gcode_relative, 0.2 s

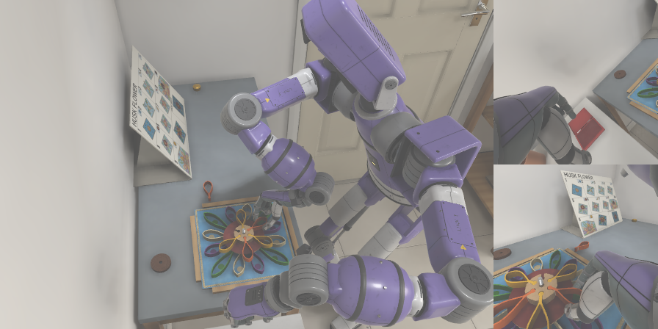R 386 -32 39, 51 14 -85, 25 -97 -1, 14, tips 15 26 124, 15 66 125, 7 44 68, -10 42 61. L 578 283 221, 1 0 -100, -87 50 -1, 41, tips 15 -8 124, 15 -85 125, 6 -43 74, -10 -41 66. Base. Camera 742 635 1106, -29 -61 -74, -90 43 -1

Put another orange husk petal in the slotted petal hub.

T1 G91 G1 X0.0 Y0.0 Z0.0 A0.0 B0.0 C0.0 S15.3
T1 M100 (thumb) 0.0 -3.8 0.4
T1 M100 (index) -0.3 3.6 0.4
T2 G91 G1 X0.0 Y0.0 Z0.0 A0.0 B0.0 C0.0 S40.5
